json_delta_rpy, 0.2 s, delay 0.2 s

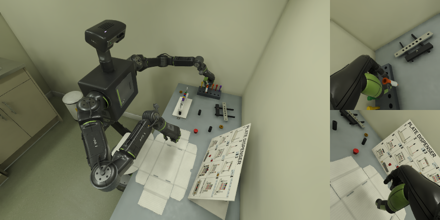R 414 -104 173, 0 0 -100, 94 33 0, 28, tips 15 17 124, 15 76 125, 6 43 74, -10 40 66, -21 39 59. L 535 482 148, 0 0 -100, -98 -21 -1, 2, tips 15 -33 124, 16 -56 125, 7 -44 67, -9 -40 59, -21 -39 54. Base. Camera 525 -574 897, -22 66 -72, 95 32 1

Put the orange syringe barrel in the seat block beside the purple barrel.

{"left": {"position": {"x": -26.1, "y": -38.3, "z": 12.2}, "rotation": {"roll": 0.0, "pitch": -0.1, "yaw": -4.5}, "grip": 0.00, "middle": {"middle_x": 0.0, "middle_y": -0.1, "middle_z": -1.5}, "ring": {"ring_x": -0.9, "ring_y": -0.4, "ring_z": -1.0}}}
